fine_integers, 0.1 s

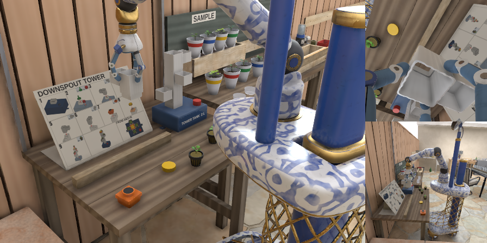R 431 328 321, 0 2 -100, 96 30 0, 60, tips 0 -36 145, 35 18 146, -35 18 146. Base. Camera -640 733 710, 78 -44 -45, -49 -87 0
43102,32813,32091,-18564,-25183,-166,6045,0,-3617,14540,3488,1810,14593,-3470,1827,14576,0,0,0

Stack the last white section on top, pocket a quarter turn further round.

46489,28253,35365,-18594,-25211,-88,4552,0,-1642,13873,403,314,13391,-278,509,13375,1,-4,0
